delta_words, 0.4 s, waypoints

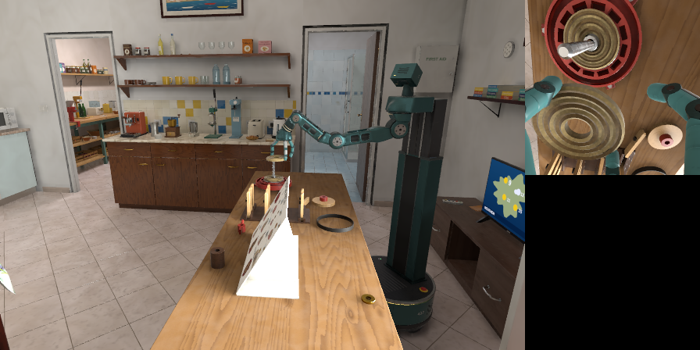R 122 424 1877, -2 100 -3, 91 1 -42, 115, tips 0 -72 151, 47 27 153, -62 36 151. Base. Camera 635, 0 28 96, 100 0 0

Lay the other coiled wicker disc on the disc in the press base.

R left 6 up 25 away 62 cw 13 tipleft 3 close 12t500509501i504502500m510493501 B500500500
